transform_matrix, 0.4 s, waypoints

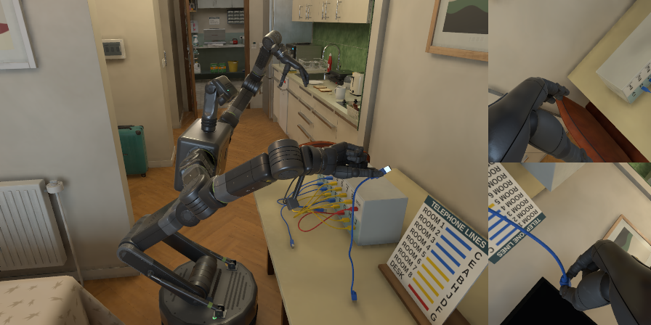R 604 -572 1227, 98 -18 -7, 16 97 -21, 0, tips 14 37 124, 16 58 125, 7 45 62, -10 42 56, -22 41 51. L 401 298 1266, 0 0 -100, -100 0 0, 96, tips 15 12 123, 21 -106 124, 4 -106 125, -13 -107 122, -28 -104 102. Base. Camera 413 -1288 1557, -14 90 -40, 99 15 -2
right matrix: -0.106 0.160 0.981 0.604 -0.192 0.965 -0.178 -0.572 -0.976 -0.207 -0.071 1.227; gripper: 0.000; thumb: 0.014 0.037 0.124; index: 0.016 0.058 0.125; middle: 0.007 0.045 0.062; ring: -0.010 0.042 0.056; little: -0.022 0.041 0.051
left matrix: 0.000 -1.000 -0.003 0.401 -1.000 0.000 0.000 0.298 0.000 0.003 -1.000 1.266; gripper: 0.096; thumb: 0.015 0.012 0.123; index: 0.021 -0.106 0.124; middle: 0.004 -0.106 0.125; ring: -0.013 -0.107 0.122; little: -0.028 -0.104 0.102
base: 0.000 0.000 0.000

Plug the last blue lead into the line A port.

right matrix: -0.019 0.053 0.998 0.525 -0.341 0.939 -0.056 -0.521 -0.940 -0.341 0.000 1.270; thumb: 0.019 0.065 0.111; index: 0.022 0.030 0.111; middle: 0.006 0.045 0.063; ring: -0.010 0.041 0.057; little: -0.021 0.041 0.051
left matrix: 0.000 -1.000 -0.003 0.399 -1.000 0.000 -0.001 0.298 0.001 0.003 -1.000 1.266
